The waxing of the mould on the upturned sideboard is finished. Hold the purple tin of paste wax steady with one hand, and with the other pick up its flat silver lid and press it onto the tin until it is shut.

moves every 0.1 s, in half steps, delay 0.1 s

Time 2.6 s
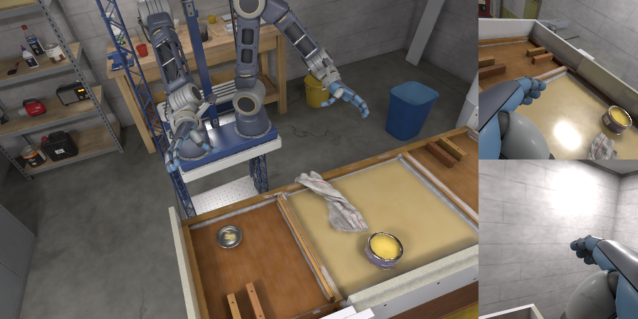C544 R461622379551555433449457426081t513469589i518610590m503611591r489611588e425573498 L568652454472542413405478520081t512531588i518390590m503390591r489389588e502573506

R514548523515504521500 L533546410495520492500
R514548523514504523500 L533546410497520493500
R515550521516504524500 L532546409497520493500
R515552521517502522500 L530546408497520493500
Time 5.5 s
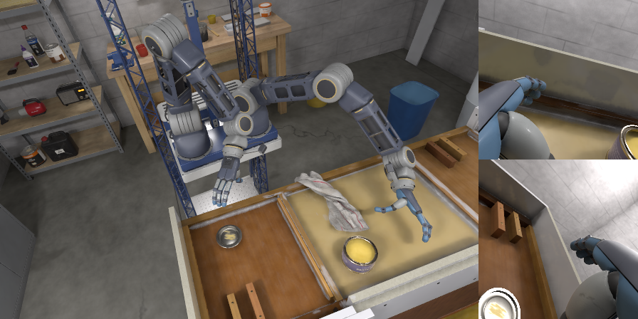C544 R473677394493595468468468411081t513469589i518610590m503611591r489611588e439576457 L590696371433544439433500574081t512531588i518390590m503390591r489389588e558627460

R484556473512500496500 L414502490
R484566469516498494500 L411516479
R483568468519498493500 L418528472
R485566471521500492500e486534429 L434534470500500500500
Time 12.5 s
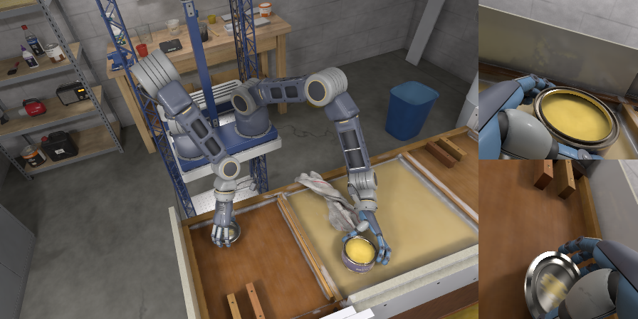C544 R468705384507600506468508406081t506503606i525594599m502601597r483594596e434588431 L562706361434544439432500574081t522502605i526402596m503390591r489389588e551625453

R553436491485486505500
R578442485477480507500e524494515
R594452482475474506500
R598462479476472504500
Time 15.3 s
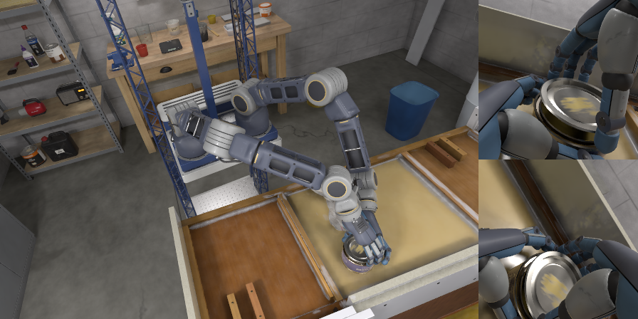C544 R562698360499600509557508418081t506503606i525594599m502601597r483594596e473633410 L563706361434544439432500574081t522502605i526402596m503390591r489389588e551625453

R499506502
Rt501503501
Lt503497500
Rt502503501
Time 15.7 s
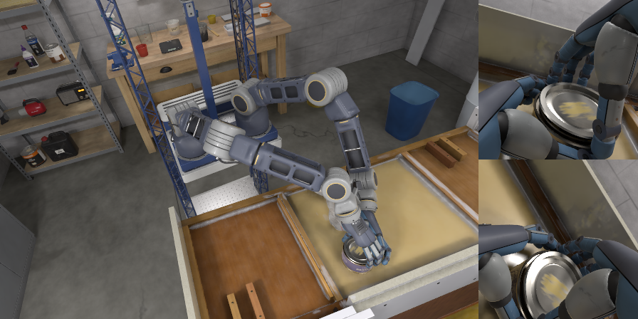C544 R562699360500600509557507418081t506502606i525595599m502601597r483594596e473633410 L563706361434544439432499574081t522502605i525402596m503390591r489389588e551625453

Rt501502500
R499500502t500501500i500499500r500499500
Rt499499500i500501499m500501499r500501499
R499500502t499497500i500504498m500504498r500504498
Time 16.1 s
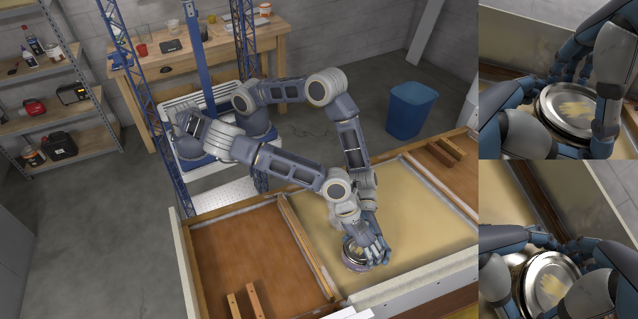C544 R562699360500600509557507418081t507502606i525594599m502601597r483594596e473633410 L562706361434544439432500574081t524502604i525402596m503390591r489389588e551625453

R500498500499500502500t500495499i501506497m500506496r500506496
R500490496494500501500t502482493i497511494m501507495r503510495
R500482493491500499500t502478490i494512492m501503498r504507498
R498478492489500498500t502481491i494508495m501498502r505503501
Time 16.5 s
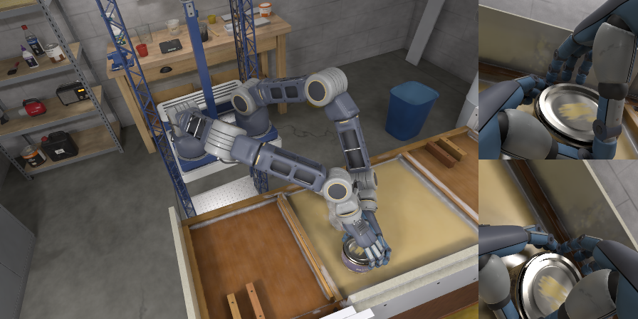C544 R562699359499600507557507418081t507495604i525601595m502607593r484601593e474633411 L562706361434544439432500574081t524502604i525403596m503390591r489389588e551625453

R498480492489500498500t506489495i496502500m501496504
R500486496t505495497i498496504r502500501
Rt502498498i499494505r501500500
R499498502498500499500i499496503
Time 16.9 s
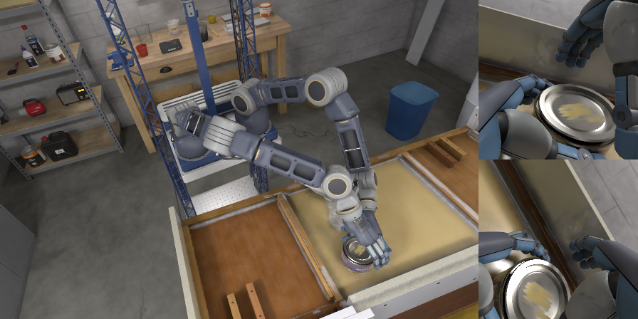C544 R562696357500600501557501418081t511476596i519609591m503605595r488604593e473631411 L562706361434544439432500574081t524502604i525403596m503390591r489389588e551625453

Rt500500499r501500500
hold
Rt500503502i500494504m500494504r500495504
R497494501t500511507i500488508m500488508r500488508
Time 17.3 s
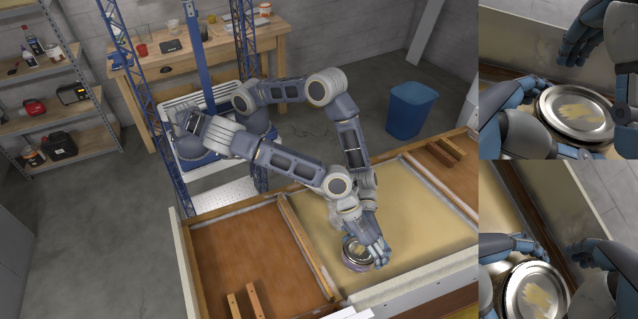C544 R562696357500600500557500418081t513475595i518604595m504604596r489604593e473631412 L562706361434544439432500574081t524502604i525403596m503390591r489389588e551625453

Ri500488508m500488508r500488508
R499492502t500509505i500487507m500487505r500487505
R498494503i500485503m500487502r500487502
Rt500509504i500487502m500488501r500488501
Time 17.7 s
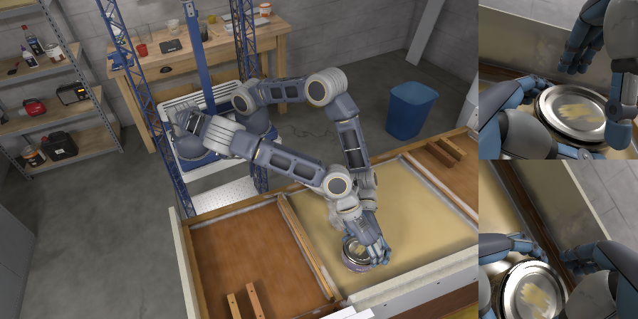C544 R562695357500600500557500418081t513485601i518591603m504591605r489591601e473630412 L562706361434544439432500574081t524502604i525403596m503390591r489389588e551625453

R497500501t500513502m500488500r500489500
Rt500511502i500495500m500495500r500495500
R499502502i500496500m500496500r500496500
R498504503t500505500
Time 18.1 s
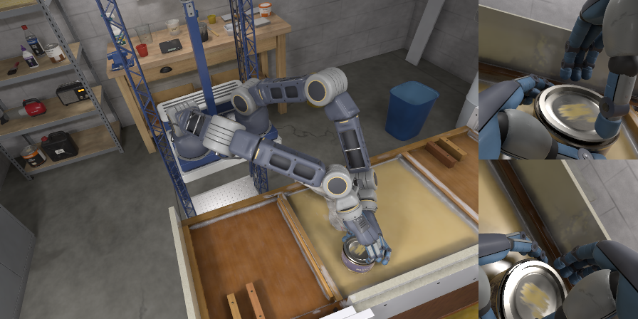C544 R562695357500600500557500418067t513498604i518578605m504577605r489577602e473630412 L562706361434544439432500574081t524502604i526403596m503390591r489389588e551625453

R498506503t500505500
R499508502t501500500
R499510502t500506500i500496500m500497499
R500506500t500501500i501500500m499500500
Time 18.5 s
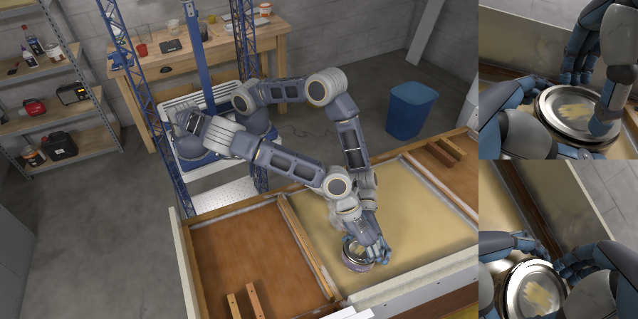C544 R562697357500600500557500418060t513502605i518575605m504575605r489576602e473631411 L562706361434544439432500574081t524502604i525403596m503390591r489389588e551625453

R502502497t500507500i500497500m500499500
R505502496t500499500i500502500m500501501
R504502498
R500504500m500503501
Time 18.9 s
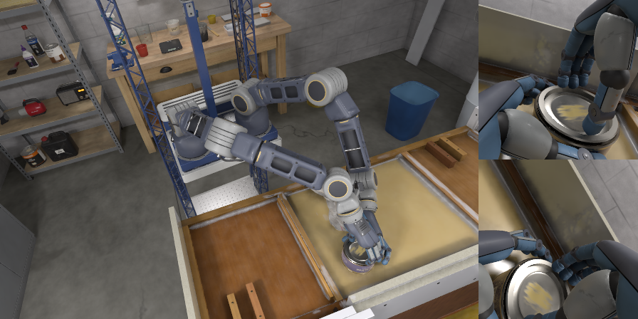C544 R563698357501600500557500418055t513505605i518573605m503573605r489576602e474633411 L563706361434544439432500574081t524502604i525402596m503390591r489389588e551625453

R498506503m500504500
R498506503m500505500
hold
Rm500505501
Rm500505501
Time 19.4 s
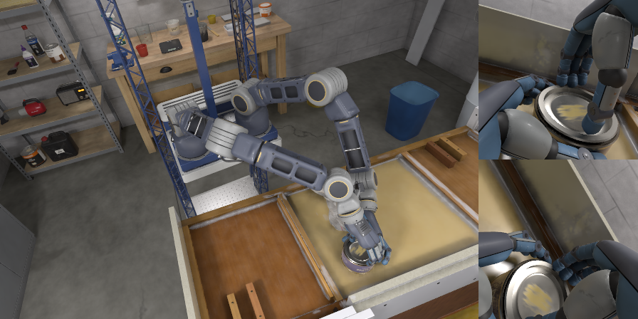C544 R563698356501600500557499418058t512503605i518575605m504573605r489576602e475633411 L563706361434544439432500574081t524501604i525402596m503390591r489389588e551625453

R498506503t500501500 Lt505498500
R497514505 Lt508498499
R494524506 Lt509498499
R494534506t501501500m500505501 Lt506498500
R493542507 Lt500498501i501503501
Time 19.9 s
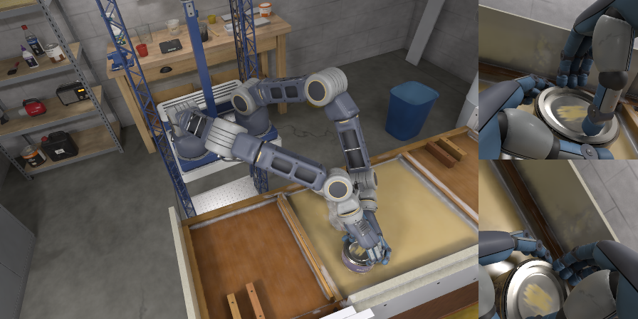C544 R563698356501600499557499418058t512504604i518575605m503575605r489576602e474633411 L563706361434544439432500574081t531502603i525402596m503390591r489389588e551625453

R493548507 Lt494498502
R493554507
hold
R493556507
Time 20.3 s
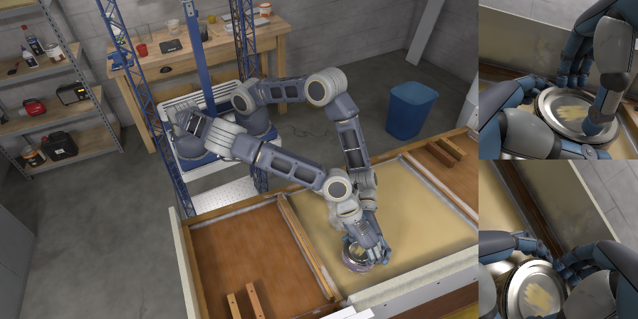C544 R563698357502600500557499418059t512504604i518575605m503576604r489576602e474633411 L562706361434544439432500574081t527502605i526402595m503390591r489389588e551625452

Rm499503502
hold
Rt502500501
hold
R493554507 Lt496498501i501502501
R493546507t502499501m500502502 Lt499499500i500501500
R493536507501500503500 Lt501501499i500499499
R494526506t502499501 Lt501504498i500498498
R494516506t502498501m500501502 Lt501506497i500498499
R494502506 L506490509t496516493i497494498
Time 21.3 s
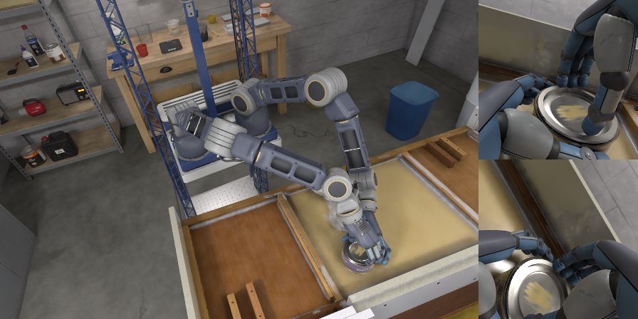C544 R563698357501600500557500418058t513506605i518575605m504577605r489576602e474633411 L562706361434544439432500574081t527504604i526400594m503390591r489389588e551625453

R494486506t502496501m499500502 L515484517t490523488i494492497
R490458505492504495500t500498500i500499500m499501501 L527476529t489521489i494493497
R482430503483508489500t499509500i500495500m500498499 L537468538t491513492i496496498
R460414503475512487500t499518498i500491500m500495498 L549454550t495506495i497498499
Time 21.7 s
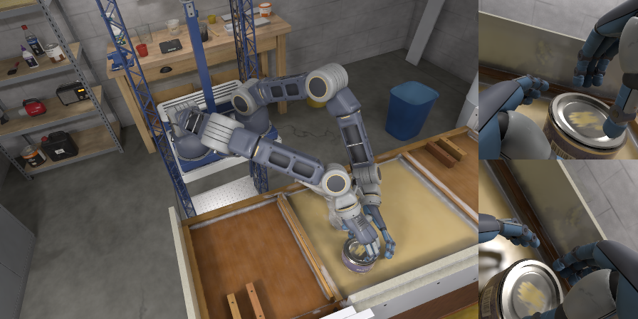C544 R562694357502600498556497417061t514503606i518575605m503578607r489576602e472629412 L566704364434544439432500574081t519525594i521393591m503390591r489389588e551623455

R441416503474512486500t500522497i500489499m501493498 L556444554t497503497i498498499
R421428502475512484500t499493499i500504500m500499499 L548450547i499499499
R412444501478510486500i500508500m500502500 L533464533
R423462501483508489500 L515480517
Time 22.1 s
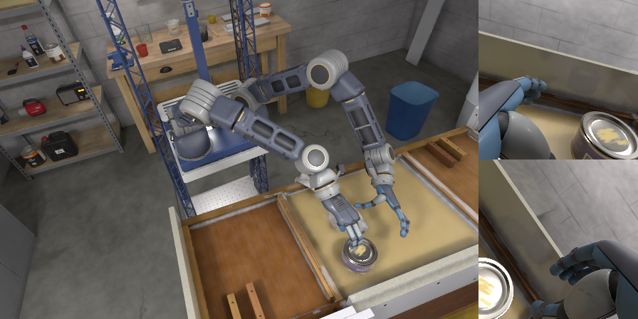C544 R548676357512596476546473415044t513515604i518569605m503573605r489576602e462608420 L578693375434544439432500574081t513531589i518390590m503390591r489389588e553616463

R444478502490506494500
R470490502495504497500
hold
R499498502500500500500
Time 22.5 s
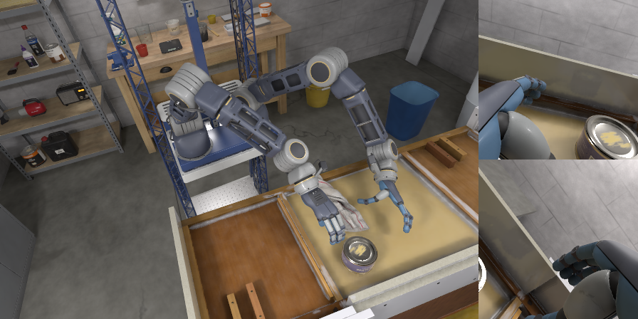C544 R539672356515594469542466416057t512505604i518574605m503575605r489576602e454598425 L579691376434544439432500574081t513531589i518390590m503390591r489389588e553615464

hold
hold
hold
hold
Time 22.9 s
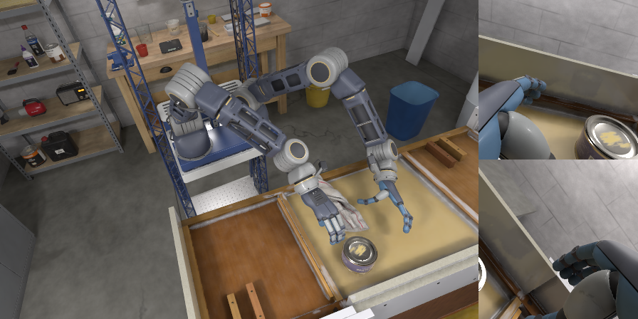C544 R539672356515594470542466416058t512504604i518574605m503575605r489576602e454598425 L579691376434544439432500574081t513531589i518390590m503390591r489389588e553615464

hold
hold
hold
hold
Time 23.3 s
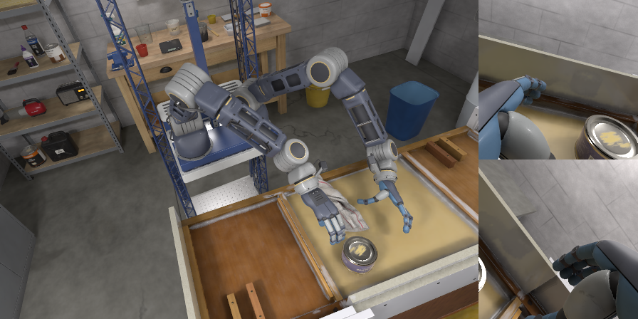C544 R539672356515594470542466416058t512504604i518574605m503575605r489576602e454598425 L579691376434544439432500574081t513531589i518390590m503390591r489389588e553615464

done
